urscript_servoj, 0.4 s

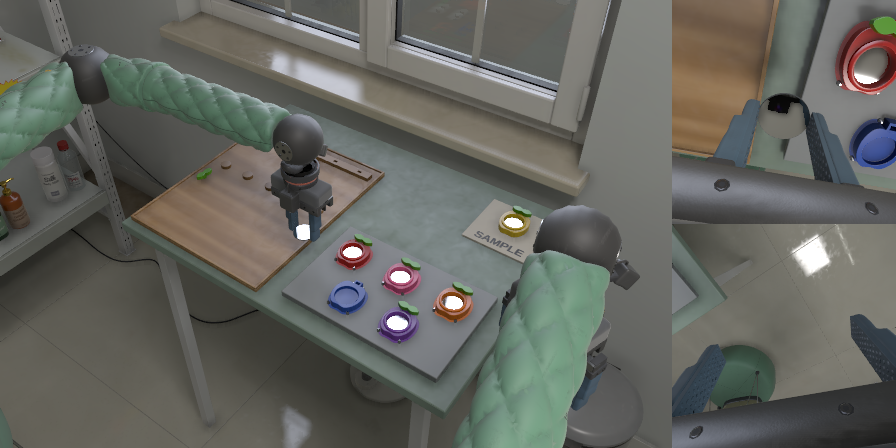R joints 110 65 -95 93 99 -102 28, 774 -525 269, 0 0 -100, 0 -100 0, 110. L joints 90 31 -89 101 90 -91 87, 771 36 88, 0 0 -100, 30 -95 0, 42. Torso joints 517. Camera 274 -820 995, 41 62 -67, 82 -57 -2
servoj([1.9180, 1.1395, -1.6604, 1.6175, 1.7225, -1.7803, 0.4878]) # right
rq_move(0) # right
servoj([1.5764, 0.5482, -1.5468, 1.7592, 1.5753, -1.5952, 1.5205]) # left
rq_move(157) # left
set_torso([0.517])

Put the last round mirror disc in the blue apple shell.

servoj([1.9018, 1.1385, -1.6343, 1.6166, 1.7165, -1.7919, 0.4902]) # right
servoj([1.5773, 0.3803, -1.5478, 1.6758, 1.5728, -1.5904, 1.6037]) # left
rq_move(165) # left
set_torso([0.515])
